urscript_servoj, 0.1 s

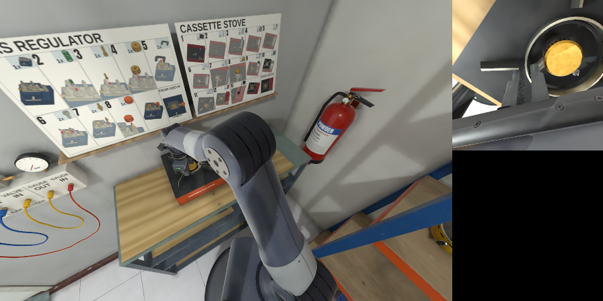R joints -56 43 72 0 65 133, 352 434 920, 0 0 -100, 97 22 0, 12. Torso joints 473. Base. Camera 17 173 1497, 65 15 -75, 23 -97 0
servoj([-0.9795, 0.7589, 1.2480, -0.0049, 1.1317, 2.3267])
rq_move(226)
set_torso([0.473])
set_base([0.000, 0.000, 0.0000])

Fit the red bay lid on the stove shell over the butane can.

servoj([-0.9670, 0.7515, 1.2151, -0.0099, 1.1963, 2.3432])
